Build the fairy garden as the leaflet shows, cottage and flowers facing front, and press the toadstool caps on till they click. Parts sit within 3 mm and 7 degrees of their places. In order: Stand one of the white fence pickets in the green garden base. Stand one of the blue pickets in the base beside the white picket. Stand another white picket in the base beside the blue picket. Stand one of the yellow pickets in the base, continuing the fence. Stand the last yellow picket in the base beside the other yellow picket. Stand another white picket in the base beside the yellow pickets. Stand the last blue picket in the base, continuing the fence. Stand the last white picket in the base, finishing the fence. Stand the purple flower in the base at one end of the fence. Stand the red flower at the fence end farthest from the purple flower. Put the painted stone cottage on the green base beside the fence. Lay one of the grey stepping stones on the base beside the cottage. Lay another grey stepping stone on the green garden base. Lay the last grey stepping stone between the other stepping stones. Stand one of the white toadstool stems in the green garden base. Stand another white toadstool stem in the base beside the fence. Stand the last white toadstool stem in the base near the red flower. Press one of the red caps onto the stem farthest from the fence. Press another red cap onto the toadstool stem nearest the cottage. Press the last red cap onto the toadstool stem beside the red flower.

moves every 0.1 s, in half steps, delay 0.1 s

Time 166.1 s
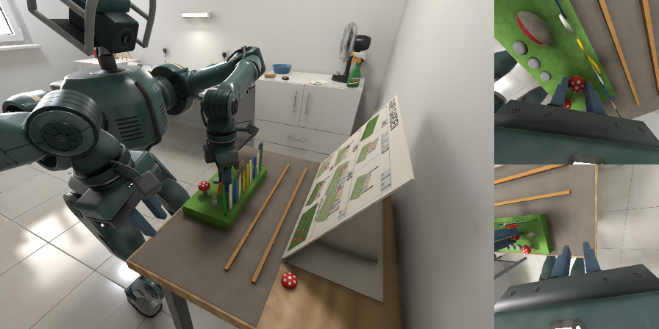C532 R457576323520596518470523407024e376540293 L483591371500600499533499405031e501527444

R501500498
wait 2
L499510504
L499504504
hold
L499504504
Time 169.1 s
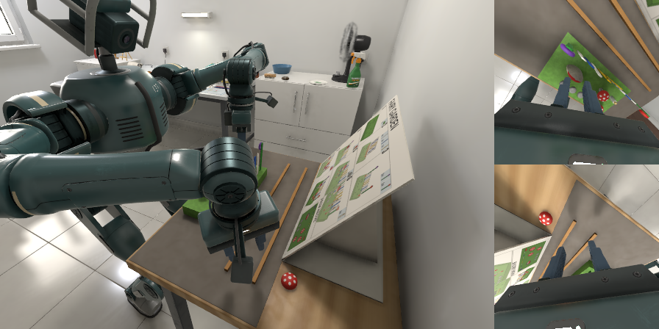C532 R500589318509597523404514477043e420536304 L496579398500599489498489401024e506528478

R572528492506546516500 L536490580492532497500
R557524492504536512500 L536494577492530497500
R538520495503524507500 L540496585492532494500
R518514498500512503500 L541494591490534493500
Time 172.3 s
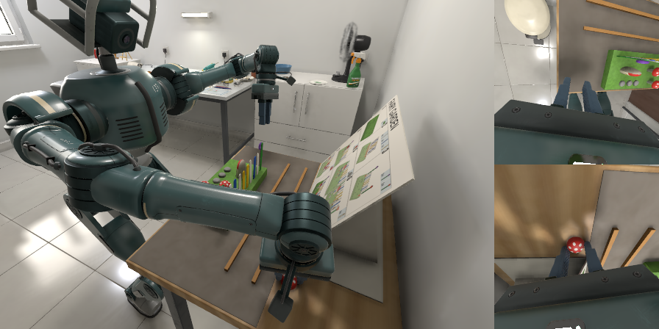C532 R518605316504597526402499519029e444548322 L514575439498596473445476420024e491543523

R482476512500498500500
R466472520500494500500
R452462532498482499500
R443452545496468499500
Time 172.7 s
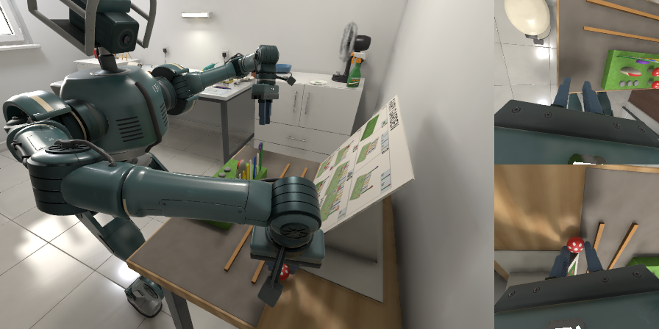C532 R513600319504597525401500516029e438544316 L514575439498596473445476420024e491543523

R449434555494448498500e467450484
R456420559493432500500
R458416559493428500500
R458422559494428501500
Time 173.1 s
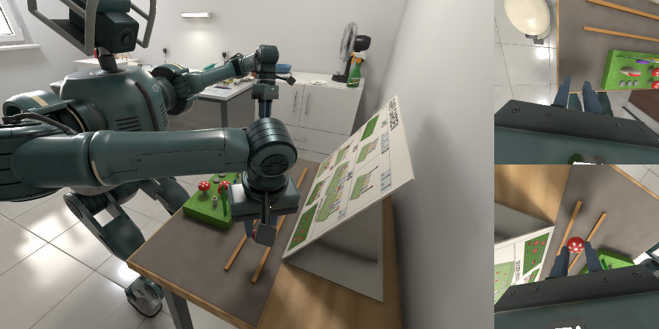C532 R502585330496598520403501475029e430534311 L514575439498596473445476420024e491543523

R453436562498426503500
R447452568499424504500
R440468568501426506500e494478505
R435480567503428507500e495482504
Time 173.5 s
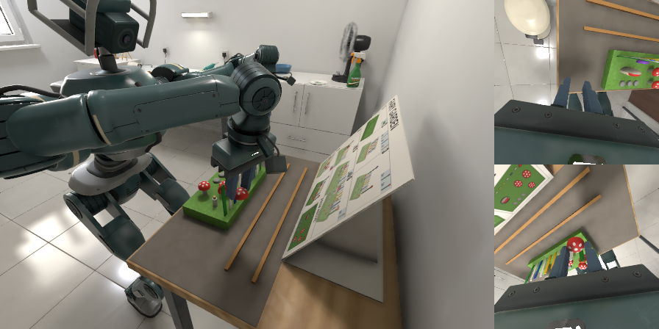C532 R491572344485598513431499427029e429527313 L514575439498596473445476420024e491543523

R437492568504432508500e498490503
R443506563505440506500
R458532546505456506500
R474556526504472505500
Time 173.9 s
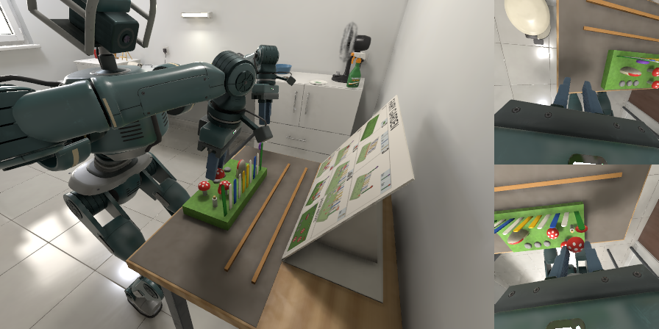C532 R478572358476597506473499404029e429525314 L514575439498596473445476420024e491543523

R490566510
R498562503
R500542500
R500524500500500500500
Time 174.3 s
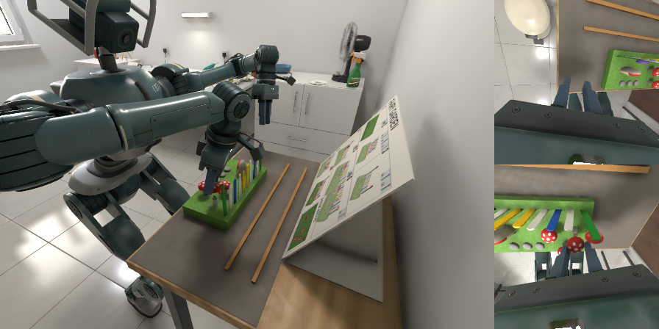C532 R476585360474596505481500402029e430531312 L514575439498596473445476420024e491543523

R500510500
hold
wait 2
R501502498
R501506498
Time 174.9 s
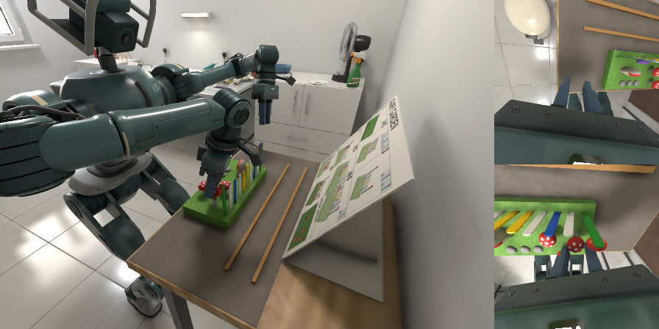C532 R476587360474596505481500402029e431533312 L514575439498596473445476420024e491543523

R501510498
R500510500e499496502
R500510500e499496502 Le498494503
R500508500
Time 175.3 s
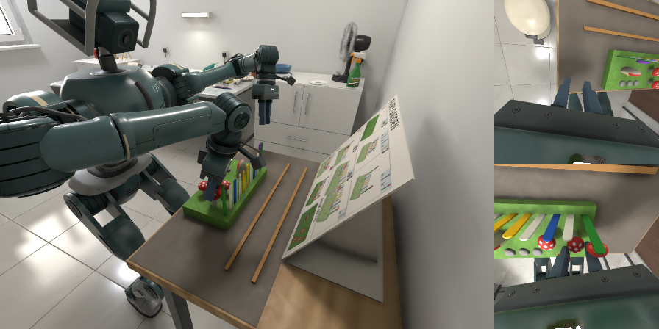C532 R476589360474596505481500402029e431533312 L514576439498596473445476420024e491543523

R500508500
R500508500
R500508500
R500510500
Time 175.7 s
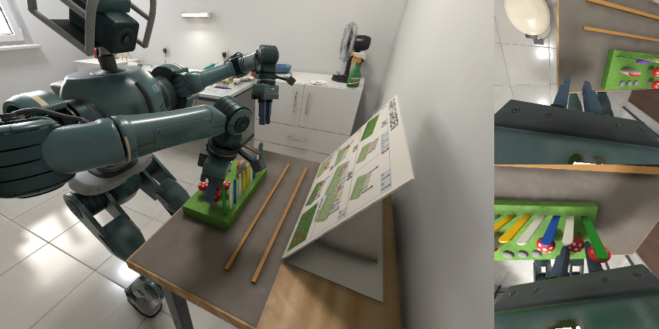C532 R476591360474596505481500402029e431533312 L514575439498596473445476420024e491542523

R500512500
R500514500
R498518499
R498520499
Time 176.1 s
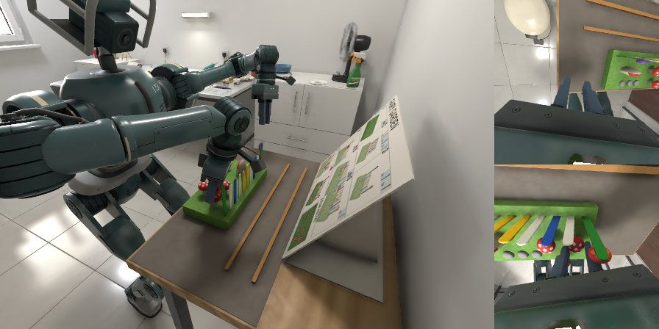C532 R476591360474597505481500402029e431533312 L514575439499596473445476420024e490542523

hold
hold
R498510499
R498504499
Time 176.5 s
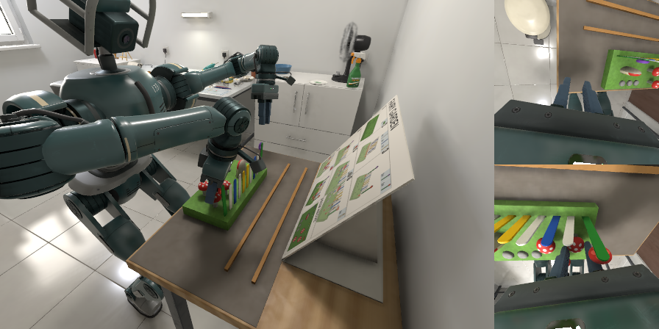C532 R476591360474596505481500402029e431534312 L514575439499596473445476420024e490542523

hold
R500502500
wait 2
R500504500500500500510
hold
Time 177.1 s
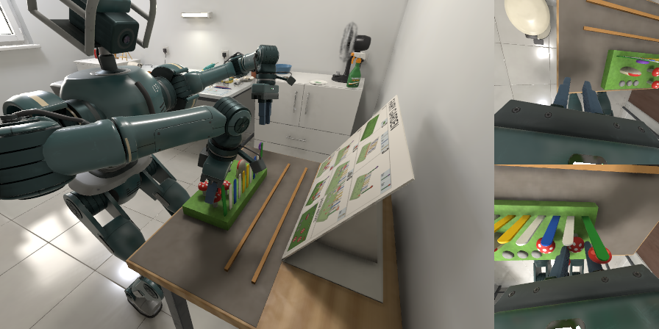C532 R476591360474596505481500402029e431534312 L514575439498596473445476420024e491542523

hold
hold
hold
hold
R498490499
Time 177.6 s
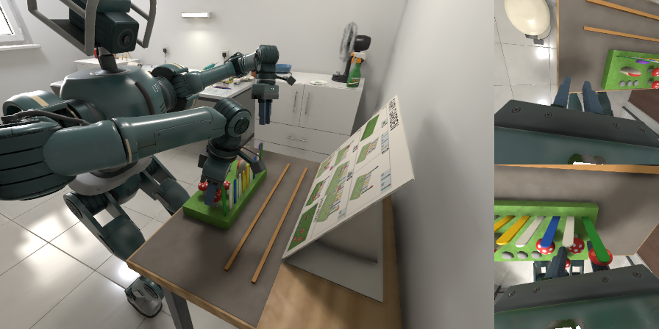C532 R476591360474596505481500402039e431534312 L514575439498596473445476420024e491542523

R498482496500500500485
R492470484501502496500
R483462468504504488500
R468462441506508477500
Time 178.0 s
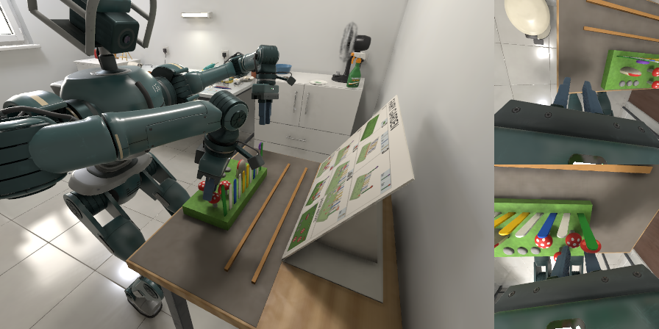C532 R475587357476597506480501402024e429532311 L514575439498596473445476420024e491542523

R456468417506510470500
R451474406508512469500e359510439
R453476408509512467500
R457478413509510470500
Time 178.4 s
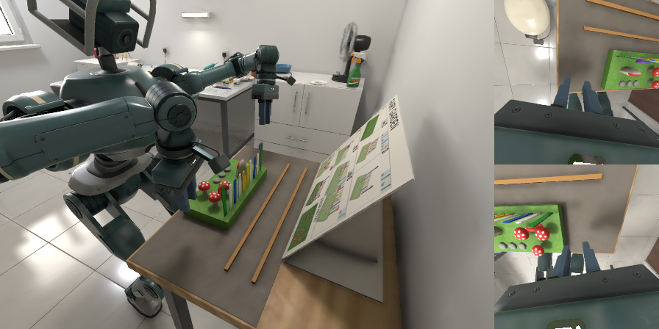C532 R466580340499599513474512404024e405533298 L514575439498596473445476420024e490542523

R457478418508510471500
R468484441505508479500
R479490463504506488500
R491496481
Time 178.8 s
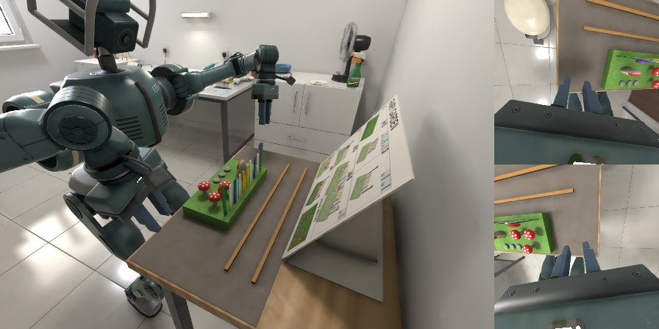C532 R458576325519597517471522407024e380540293 L514575439498596473445476420024e490542523

R497500493501500498500
hold
hold
hold
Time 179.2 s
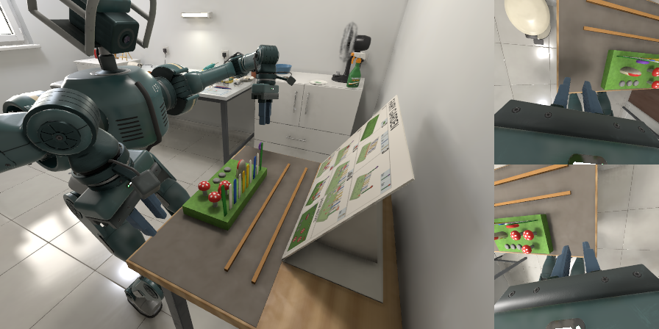C532 R457576323520596518471524407024e377541293 L514575439498596473445476420024e490542523

hold
hold
hold
hold
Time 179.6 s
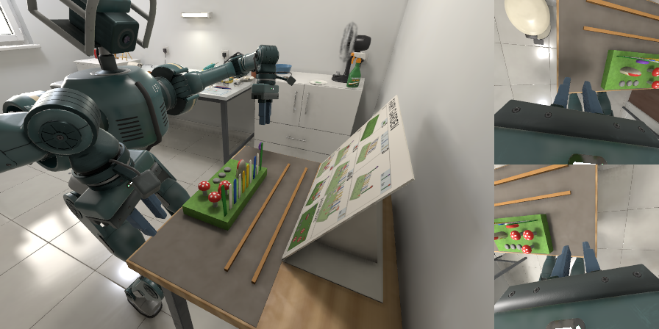C532 R457576323520596518471524407024e377541293 L514575439498596473445476420024e490542523

hold
hold
hold
hold
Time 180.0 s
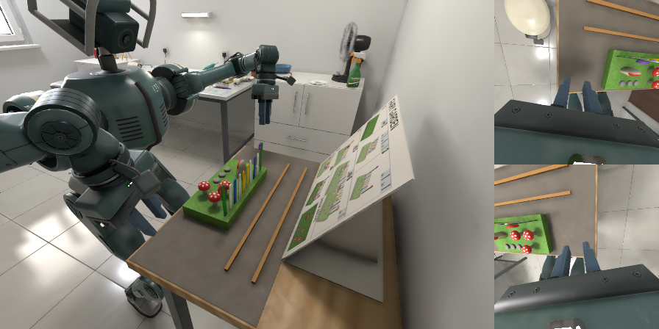C532 R457576323520596518471524407024e377541293 L514575439498596473445476420024e490542523

done
